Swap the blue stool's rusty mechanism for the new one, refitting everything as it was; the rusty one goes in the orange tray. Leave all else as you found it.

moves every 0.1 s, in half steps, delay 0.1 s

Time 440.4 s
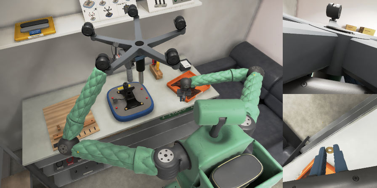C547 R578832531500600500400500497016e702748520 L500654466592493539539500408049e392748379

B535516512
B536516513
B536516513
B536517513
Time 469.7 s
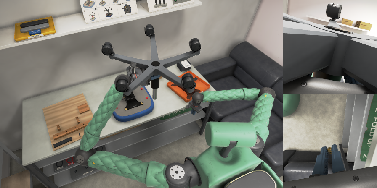C547 R606856512500600500439500579009e730781497 L522678457594493534534500406049e411773376

R502456498e490462506 L504448496e505460512
R502456500e490462506 L504446498e505460514
R502456500e490462506 L504446498e505460514
R502460498e490466504 L504450496e505464514
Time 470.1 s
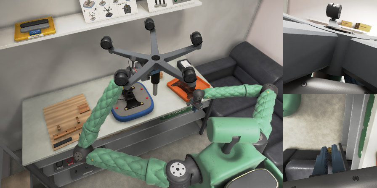C547 R606846513500600500439500579009e730771497 L522669457594493534534500406049e411763376

R502456498e490462504 L504448496e505460512
R502456498e490460506 L504448496e502458510
R502460498e490466506 L504450498e505462514
R502466498e490468506 L502456498e505468512
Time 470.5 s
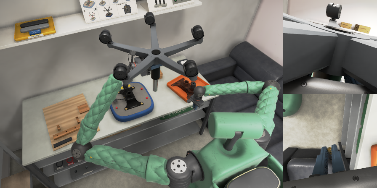C547 R606838513500600500439500579009e730762497 L522660456594493534534500406049e411755376

R502472498e490472506 L502462498e504472510
R502480498e490482506 L504470496e502480510
R502486498e490492506 L504476496e505488514
Le505496516
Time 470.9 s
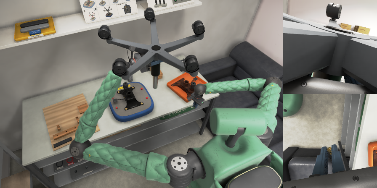C547 R606832512500600500439500579009e730756497 L522655456594493534534500406049e411749375

hold
hold
hold
hold
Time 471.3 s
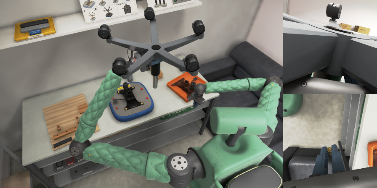C547 R606832513500600500439500579009e730755497 L522654457594493534534500406049e411748375

hold
B503501501
B507503503
B511505504
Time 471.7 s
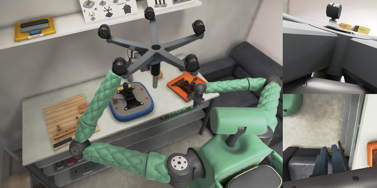C547 R605832513500600500439500579009e729755498 L522654456594493534534500406049e410748375

B515507505
B519509506
B522510507
B524511508
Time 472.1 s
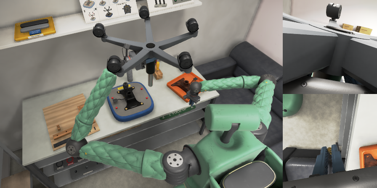C547 R597832519500600500438500578009e722755504 L514654461593493536536500407049e405748377

R502494496 B527513510
B530514510
B532514510
B534515512
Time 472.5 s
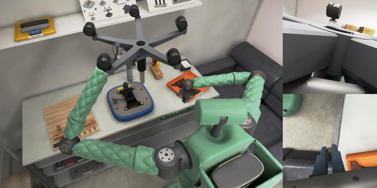C547 R582831527500600500436500577009e709755516 L501654467592493538539500408049e395748380

B534516512
B535517512
B536517512
B536517513
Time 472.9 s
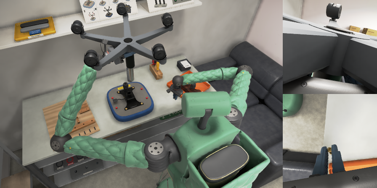C547 R566832536500600500433500574009e691755530 L487654474591493541541500409049e382748384

B535516513
B535516512
B534516511
B533516511
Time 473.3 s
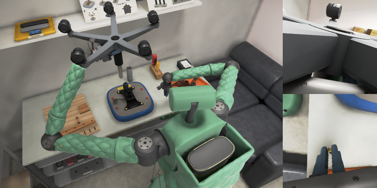C547 R544832547500600500430500572009e672755545 L468654481589493545545500411049e369748387

B531514511
B527512510
B525511509
B522510507
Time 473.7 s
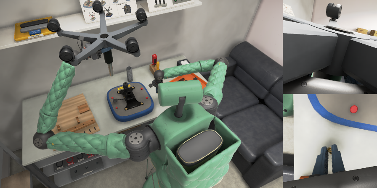C547 R527832554500600500428500569009e654755557 L453654486588493548548500412049e357748389

L510486497 B519509506
B515507505
B512505505
B508504503
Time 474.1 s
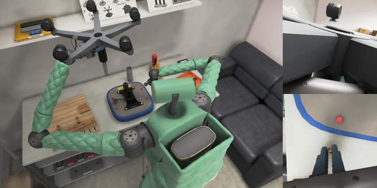C547 R518832558500600500427500568009e644755564 L445654489587493549549500413049e349748390

B504502501
hold
hold
hold
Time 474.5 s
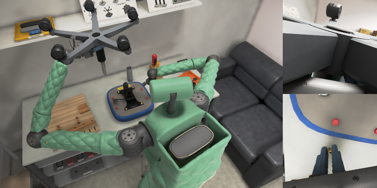C547 R516832559500600500427500568009e641755565 L443654490587493550550500413049e347748391

hold
hold
R491500507493500507500 L502490498
R478502515486500514500
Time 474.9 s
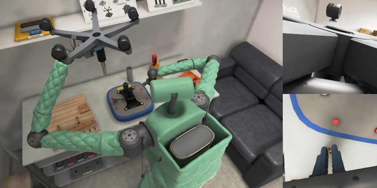C547 R516832559500600499427500568009e641755566 L443654490587493550550500413049e347748391

R465504526477502523500
R449506536468502532500 L506486497
R440508545461502539500
R433506552456504545500
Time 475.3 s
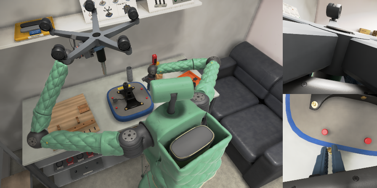C547 R508833564485597484427500568009e642758565 L443654490587493550550500413049e347748391

R431504554456504545500
R431504554456504545500
R433502550456502543500e449570506
R438502547461502539500e439572506
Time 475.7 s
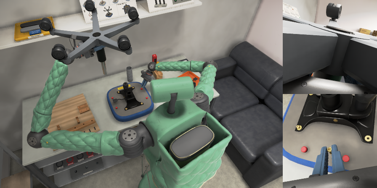C547 R492835578453574452429500570009e638769565 L443654490587493550550500413049e347748391

R441510535470502531500e433570506
R445522521481502520500e433560506
R455526508493502509500
R468522502
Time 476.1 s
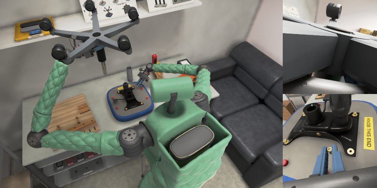C547 R479839585440553440430500571009e627782565 L443654490587493550550500413049e347748391

R482510498
R496500498500500502500
R502496498
R502498498500500500500
